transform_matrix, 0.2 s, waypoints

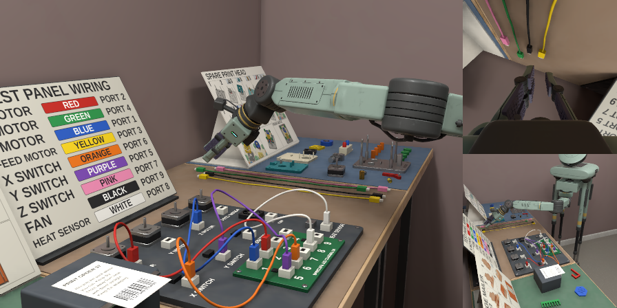R 823 -430 926, 46 -60 -65, 54 77 -33, 20. Base. Camera 1066 800 1199, -23 -95 -22, -97 23 0
matrix: -0.702 0.542 0.463 0.823 0.198 0.772 -0.603 -0.430 -0.684 -0.332 -0.650 0.926; gripper: 0.020
base: 0.000 0.000 0.000

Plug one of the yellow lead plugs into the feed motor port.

matrix: -0.610 0.614 0.500 0.822 0.187 0.725 -0.663 -0.433 -0.770 -0.311 -0.557 0.907
